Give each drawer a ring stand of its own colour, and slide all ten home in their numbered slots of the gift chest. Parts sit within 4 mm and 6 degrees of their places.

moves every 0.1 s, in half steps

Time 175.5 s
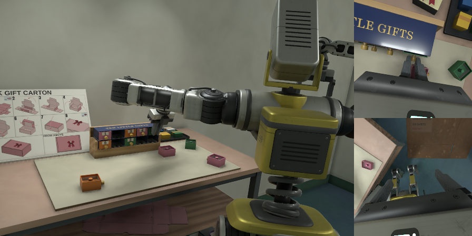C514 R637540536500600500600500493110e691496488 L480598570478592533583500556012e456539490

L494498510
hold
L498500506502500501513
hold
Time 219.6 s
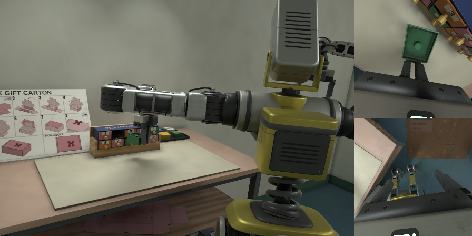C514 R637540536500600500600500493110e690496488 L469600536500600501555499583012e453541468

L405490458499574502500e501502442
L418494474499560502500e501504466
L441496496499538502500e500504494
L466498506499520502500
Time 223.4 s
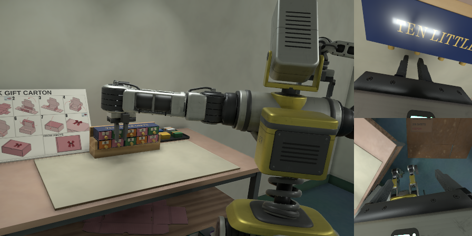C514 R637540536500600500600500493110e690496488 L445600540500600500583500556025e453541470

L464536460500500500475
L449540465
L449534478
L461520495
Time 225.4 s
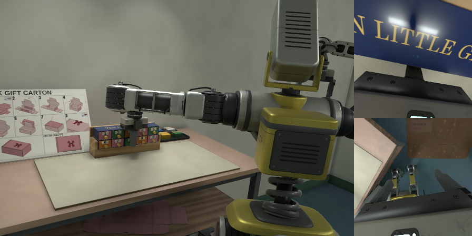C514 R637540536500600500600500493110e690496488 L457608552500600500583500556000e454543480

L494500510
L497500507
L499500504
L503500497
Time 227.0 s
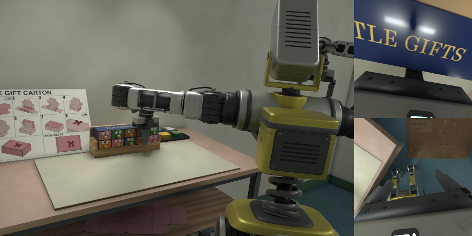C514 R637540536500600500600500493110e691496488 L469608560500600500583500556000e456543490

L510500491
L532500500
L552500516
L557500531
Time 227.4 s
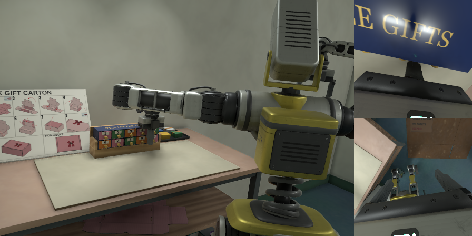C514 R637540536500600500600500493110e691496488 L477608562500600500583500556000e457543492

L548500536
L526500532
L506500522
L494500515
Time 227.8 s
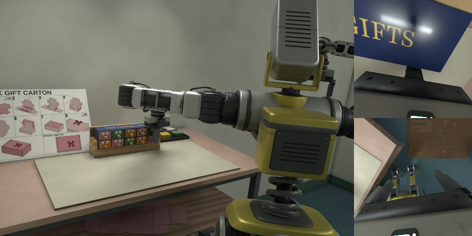C514 R637540536500600500600500493110e691496488 L482608568500600500583500556000e460544500

L494500510
hold
hold
L496500505
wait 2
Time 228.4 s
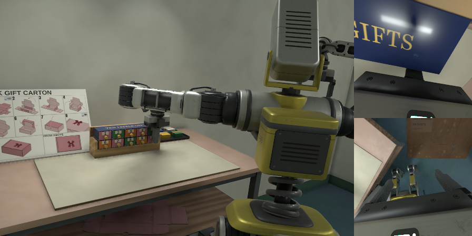C514 R637540536500600500600500493110e691496488 L481608569500600500583500556000e460544500

L506500491
L514496475504500501500
L516478448513500510500
L512456432528500517500
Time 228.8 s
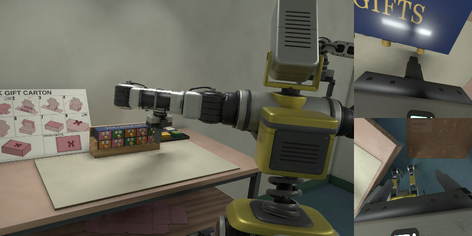C514 R637540536500600500600500493110e691496488 L484605561495600507583500556000e458543494

L507446428534500522500
L501446436534500522540
L499458452525500518540
L498474471517500511540
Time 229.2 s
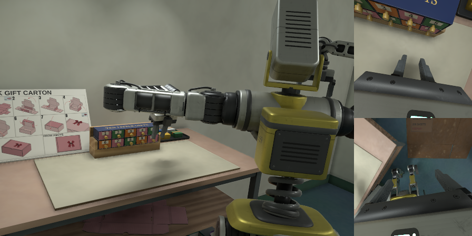C514 R637540536500600500600500493110e691496488 L484595549480594529583500556042e453541475

L499490487507500505517
hold
L500500500
L500500500500500500500
hold
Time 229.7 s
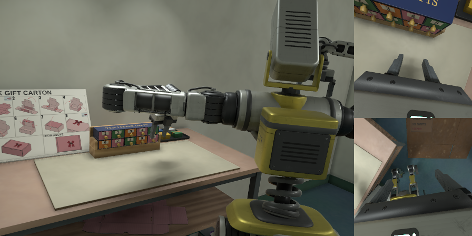C514 R637540536500600500600500493110e691496488 L484594548479593531583500556050e453541473

hold
hold
hold
hold
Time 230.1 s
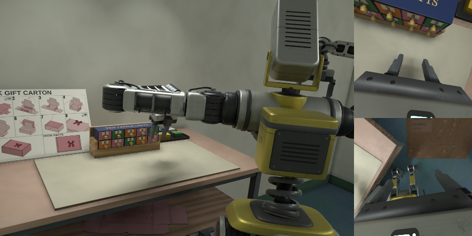C514 R637540536500600500600500493110e691496488 L484594548479593531583500556050e453541473

hold
hold
hold
hold
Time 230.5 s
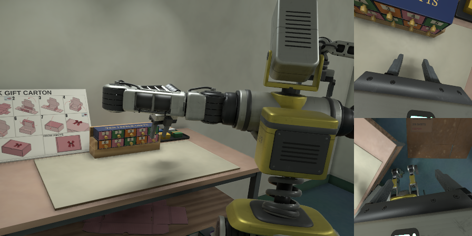C514 R637540536500600500600500493110e691496488 L484594548479593531583500556050e453541473

done
